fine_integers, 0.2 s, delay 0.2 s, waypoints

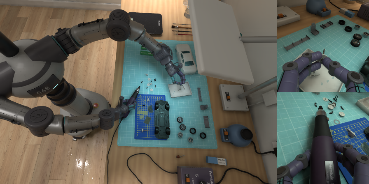R 358 234 24, -6 82 -56, 89 30 34, 24, tips 0 -18 95, 8 18 96, -8 18 97. L 465 456 81, 90 -4 -44, -3 -100 2, 0, tips 0 5 94, 8 -6 95, -8 -7 95. Camera 519 90 699, -24 28 -93, 69 72 4
35778,23421,2358,-12141,-20537,-10296,2444,0,-1797,9526,760,1787,9620,-760,1767,9651,46498,45641,8057,26335,-182,16479,20,0,488,9402,760,-650,9522,-760,-676,9541

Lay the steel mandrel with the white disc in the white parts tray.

35762,23543,2196,-12236,-20803,-10163,1056,0,1136,7770,760,-635,8562,-760,-791,8453,48944,46971,6158,27530,2302,16646,0,0,-780,8628,760,307,9058,-760,308,9054
